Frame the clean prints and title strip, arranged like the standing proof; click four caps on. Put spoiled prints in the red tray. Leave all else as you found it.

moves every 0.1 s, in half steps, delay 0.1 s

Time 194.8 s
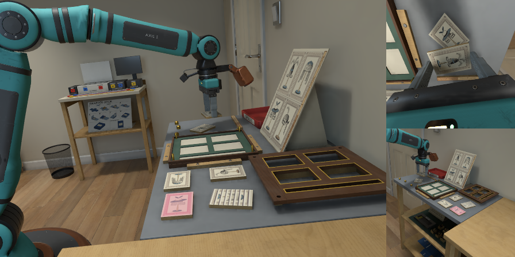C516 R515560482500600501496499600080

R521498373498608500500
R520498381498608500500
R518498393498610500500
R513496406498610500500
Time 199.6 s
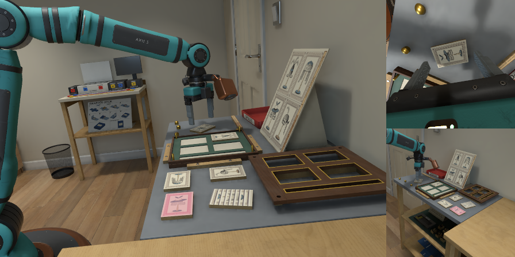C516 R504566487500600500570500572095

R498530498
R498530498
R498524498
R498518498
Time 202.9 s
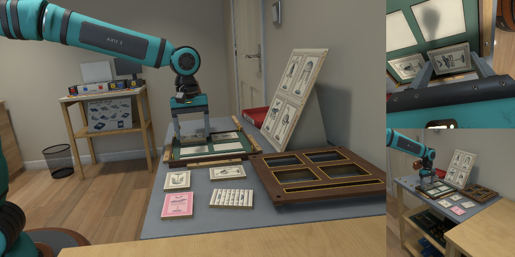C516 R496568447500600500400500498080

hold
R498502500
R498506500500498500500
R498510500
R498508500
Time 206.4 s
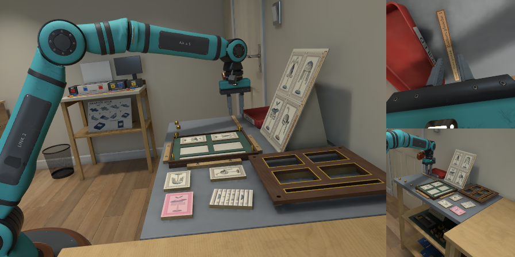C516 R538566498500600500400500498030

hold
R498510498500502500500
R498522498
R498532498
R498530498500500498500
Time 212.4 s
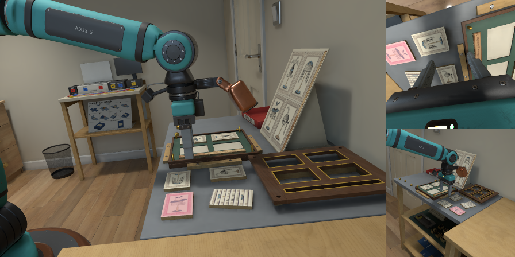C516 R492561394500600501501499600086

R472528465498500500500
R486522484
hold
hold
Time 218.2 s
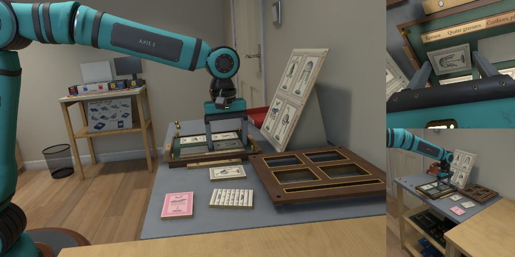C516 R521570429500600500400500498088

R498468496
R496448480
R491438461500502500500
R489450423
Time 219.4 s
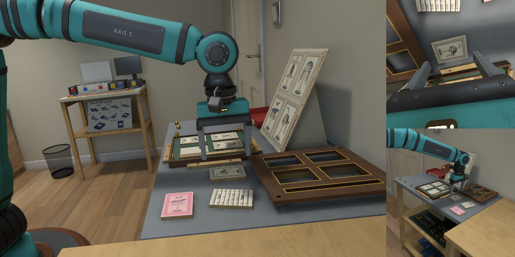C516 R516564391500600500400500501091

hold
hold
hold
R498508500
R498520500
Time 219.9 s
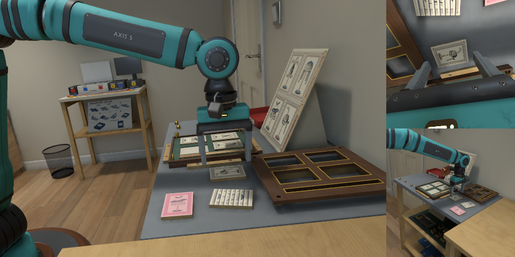C516 R516566391500600500400500501091

R498530500
R498532500
R498526500
R498518500
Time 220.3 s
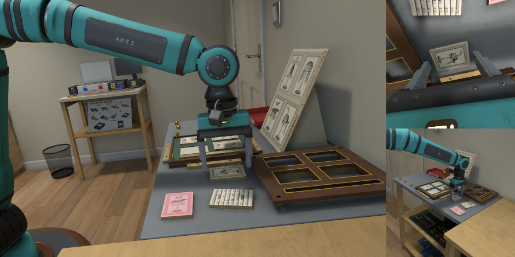C516 R516571391500600500400500501091

R498510500
R498504500500500498485
hold
hold
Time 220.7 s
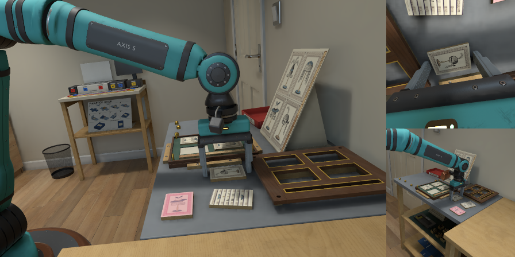C516 R516573391500600500400500501080

R500498500500500500500
R500496500
R498486500500500500494
R498468500500504500500
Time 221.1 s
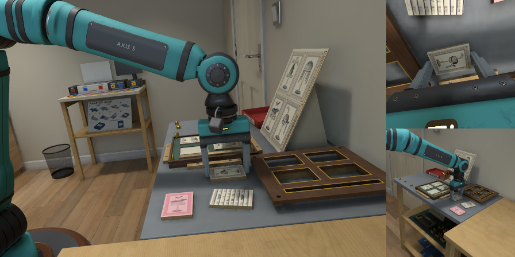C516 R516573391500600500400500501080

R496442502500518500500
R496424504500538500500
R493434511500564500500
R490456517500586500500
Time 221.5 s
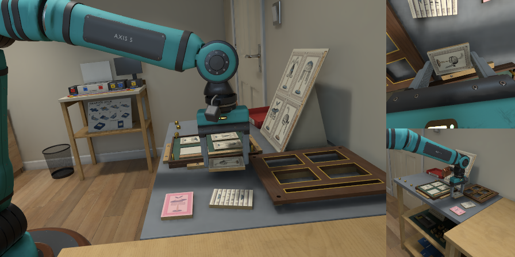C516 R516564391500600500401500515080

R485482526500600500500
R480494535500606500500
R475498545500608498500
R470498554500610498500
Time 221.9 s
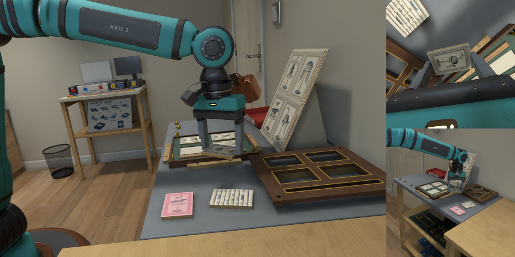C516 R513560396500600500428500569080

R465496565500610498500
R462496571500608500500
R460498573500608500500
R460498573500608500500
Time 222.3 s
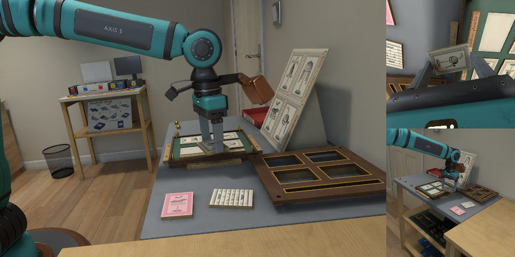C516 R508560407500600500486500599080

R460498571502610500500
R464496567502610500500
R467496560500610500500
R472498554500610500500
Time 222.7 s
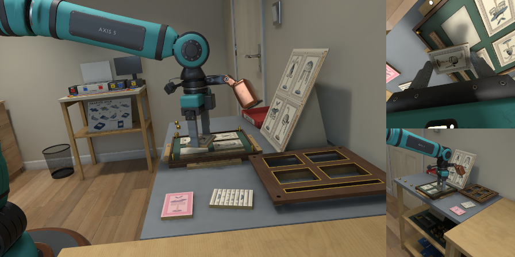C516 R501560419500600500551500586080

R477500543500610500500
R480502533500608500500
R486518522500598502500
R490534515500584502500
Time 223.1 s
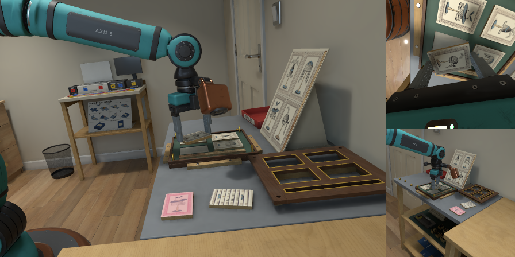C516 R497561427501600500593500536080

R495540507500558502500
R496532502500532500500
R498516500
R498506500500504500500
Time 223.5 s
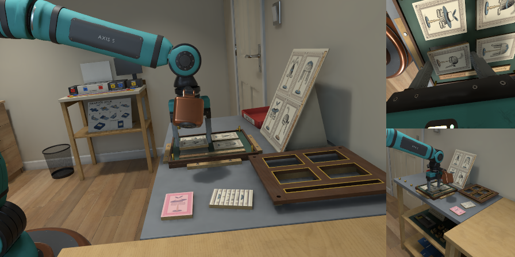C516 R497567428500600500600500504080

R498500500500502500500
hold
hold
hold
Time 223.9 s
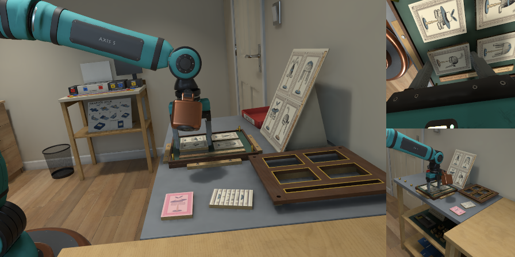C516 R497568428500600500600500503080

hold
R498496498
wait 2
R498502498502502500500
R498508498
R498510498
R498508498500500498500
R498506500
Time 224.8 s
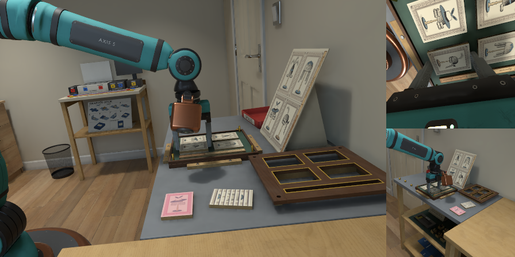C516 R497570428500600501600500502080

R498504500
hold
hold
R498500498500500500510
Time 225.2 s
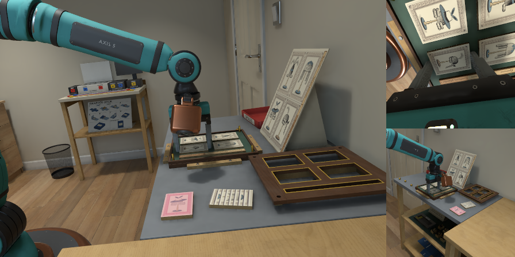C516 R497570428500600500600500502080

R498500498500500500508
hold
hold
R498496500
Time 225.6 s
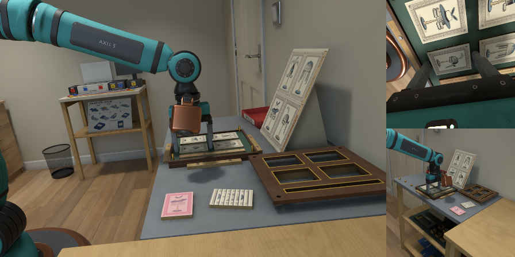C516 R496570428500600500600500502088

R500482498
R502466496
R514446486
R533440472500500500460
R564454446500500500460
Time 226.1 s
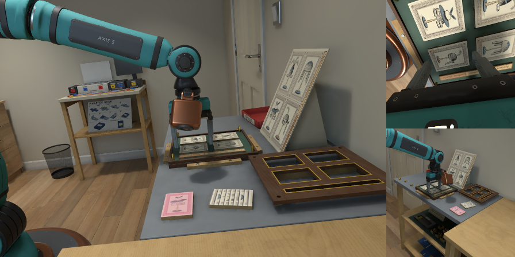C516 R498564427500600500600500502086

R590474423500500500460
R610492407
R617498398
R621498395
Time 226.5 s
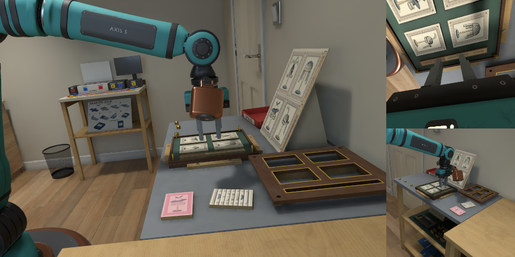C516 R514560414500600501600500502035

R621498395
R621498397
R621498397
R621498397
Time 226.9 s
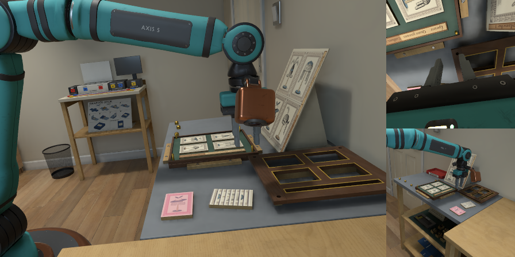C516 R535560396499600501600501502035

R619498399
R604500411
R582500428
R553504455
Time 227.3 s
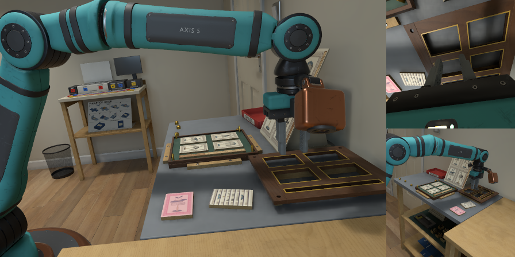C516 R556560379499600501600501502035

R527510477
hold
hold
hold
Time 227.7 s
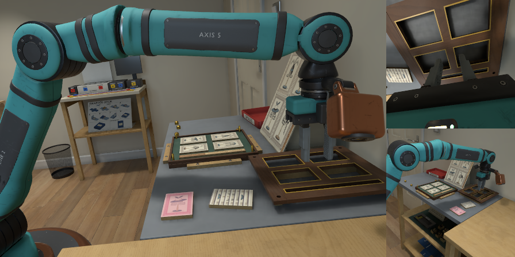C516 R561562374500600500600500502035

hold
hold
hold
R498498502
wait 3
R498508502
R498520502
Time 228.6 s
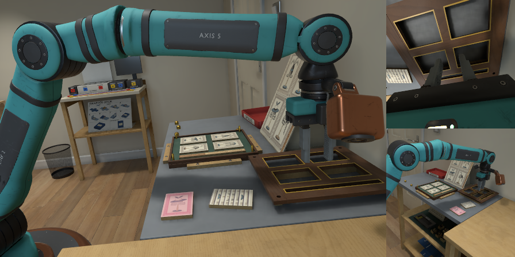C516 R561562374500600500600500502035

R498530502
R498530502
R498524502
R498518500
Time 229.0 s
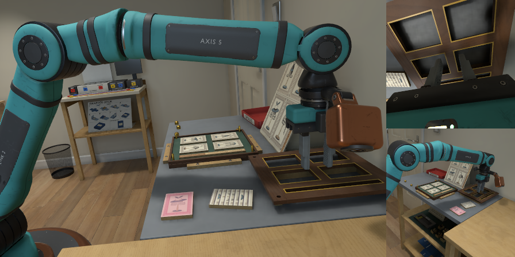C516 R561567375500600500600500502035

R498510500
R498504500500500500477
hold
hold
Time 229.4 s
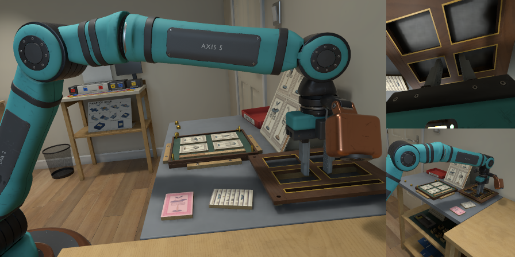C516 R561570375500600500600500502023

hold
R498496500
R498484500
R496468498500500500490
R483450492
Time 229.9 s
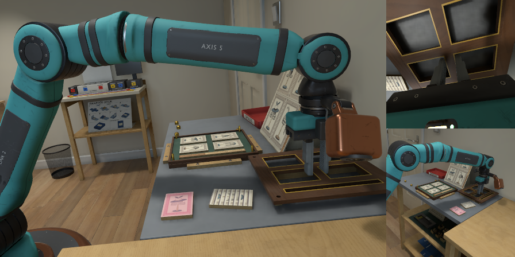C516 R561569375500600500600500502020

R462444482
R428456466
R396474456
R370490455
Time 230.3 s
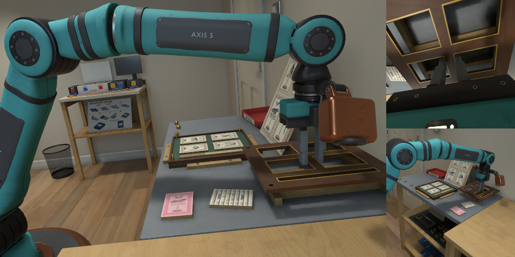C516 R553561371500600500600500502020

R357496466
R355496503
R364496542
R394496589
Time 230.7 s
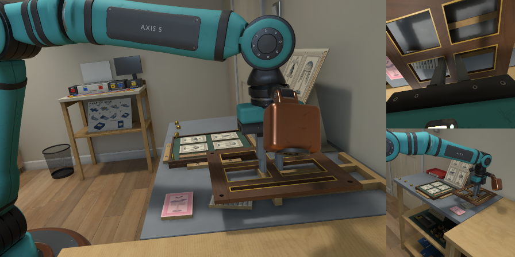C516 R529561367500600501600499502020

R426498624
R457498644
R476498654
R486496657
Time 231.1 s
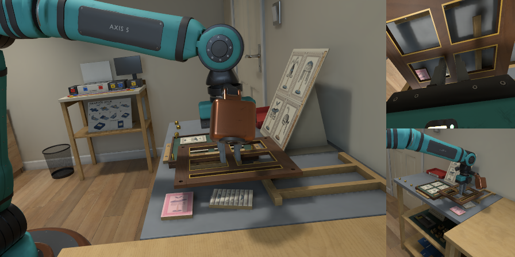C516 R516561388500600500600500502020

R488494658
R486496657
R480496651
R473496628
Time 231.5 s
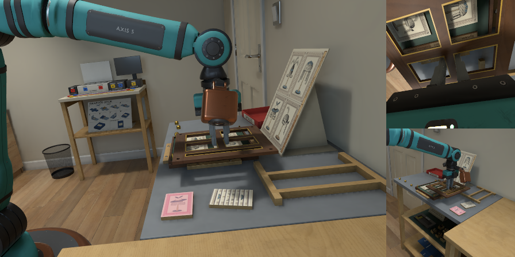C516 R514561415500600500600500502020

R468498600
R473506562
R484512532
R493512511
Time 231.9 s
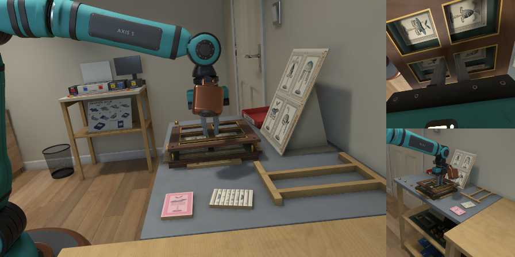C516 R509562431500600500600500502020

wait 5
R498496498
hold
R498496496
hold
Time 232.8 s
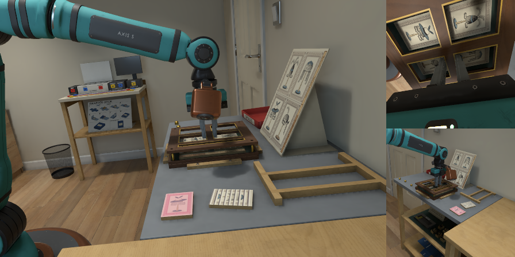C516 R509563432500600500600500502020

R498496498
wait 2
R498500500
R498504500
R498508500
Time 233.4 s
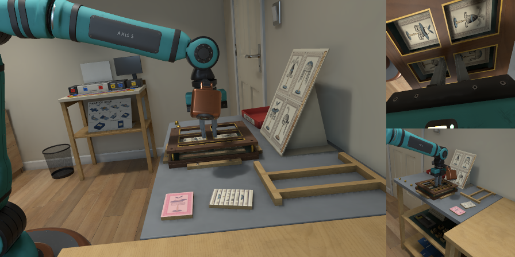C516 R509563432500600500600500502020

R500510500
R500510500
R498512500
R498512500
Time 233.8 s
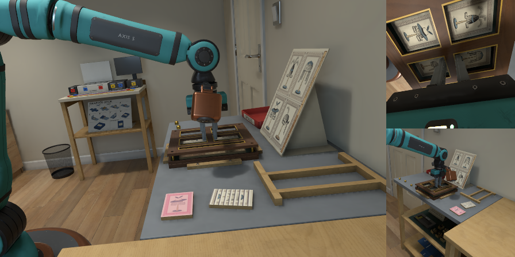C516 R509566432500600500600500502020

R498512498
R498510498
R498508498
hold
